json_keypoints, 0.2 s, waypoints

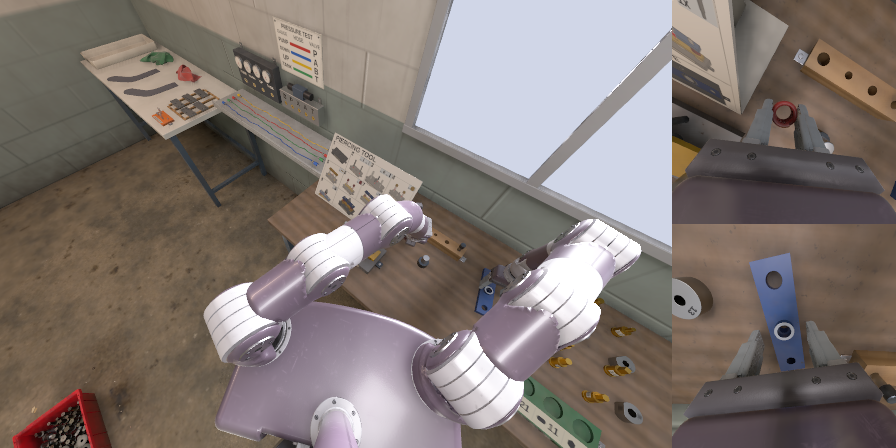R 399 -478 50, 0 1 -100, 27 96 1, 60. L 533 -169 88, 42 -7 -91, -18 -98 -1, 32. Base. Camera 13 10 898, 53 12 -84, 21 -98 0
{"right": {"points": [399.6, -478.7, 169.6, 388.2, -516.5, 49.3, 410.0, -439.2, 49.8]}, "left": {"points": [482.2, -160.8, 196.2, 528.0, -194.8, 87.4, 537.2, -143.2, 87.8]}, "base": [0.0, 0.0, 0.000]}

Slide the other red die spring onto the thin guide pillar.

{"right": {"points": [399.4, -478.3, 169.9, 388.1, -516.2, 49.7, 409.9, -439.0, 50.1]}, "left": {"points": [462.6, -132.0, 234.4, 509.8, -158.5, 125.5, 516.0, -120.1, 125.8]}}
